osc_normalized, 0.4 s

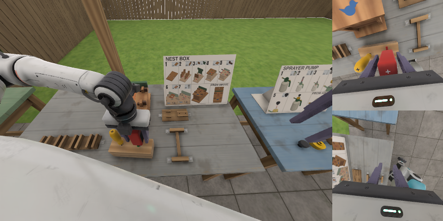R 369 -264 327, 0 0 -100, -95 -32 0, 40. L 287 188 142, -1 0 -100, 23 -97 -1, 66. Base. Head 17 52. Camera 142 22 564, 59 18 -78, 29 -96 0

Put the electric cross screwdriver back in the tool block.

[0.000, 0.000, 0.000, 0.000, 0.000, 0.000, 0.37, -0.002, -0.001, 0.159, 0.000, 0.000, 0.000, -0.03, 0.000, 0.000, 0.000, 0.000, 0.000]
